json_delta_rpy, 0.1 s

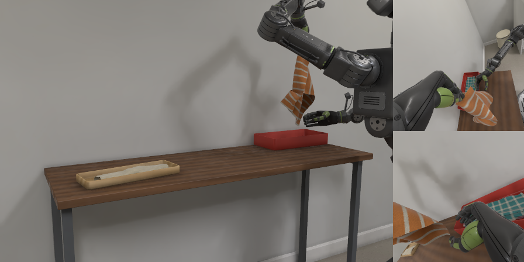R 467 -14 155, 0 99 -16, 100 0 0, 42, tips 15 18 124, 21 75 126, 4 75 125, -13 76 121, -27 78 110. L 416 97 482, -1 0 -100, -56 83 0, 0, tips 11 -46 124, 20 -47 125, 2 -51 127, -12 -47 122, -27 -49 109. Base. Camera -851 1285 376, 88 -45 -16, -46 -89 0

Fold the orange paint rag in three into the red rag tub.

{"right": {"position": {"x": 0.7, "y": 1.2, "z": -1.3}}, "left": {"position": {"x": -0.7, "y": -0.2, "z": 0.3}, "rotation": {"roll": 0.1, "pitch": 0.1, "yaw": -0.7}}}
